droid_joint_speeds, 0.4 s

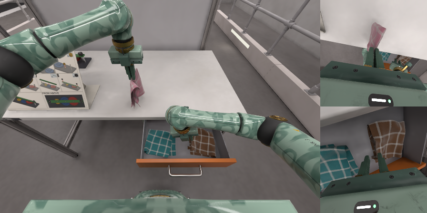R joints 61 24 -86 104 103 -137 134, 382 -137 795, 0 -35 -94, -6 -93 35, 24. L joints 98 23 -81 78 130 -121 96, 558 120 1033, 0 -1 -100, 0 -100 1, 4. Torso joints 318. Base. Head 0 52. Camera 149 0 1347, 62 0 -79, 0 -100 0

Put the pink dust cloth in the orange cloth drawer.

[0.02, 0.04, 0.06, 0.10, 0.03, 0.06, 0.00, 0.79, 0.00, 0.00, 0.00, 0.00, 0.00, 0.00, 0.00, 1.00, 0.000, 0.000, 0.000, 0.000, 0.00, 0.00]
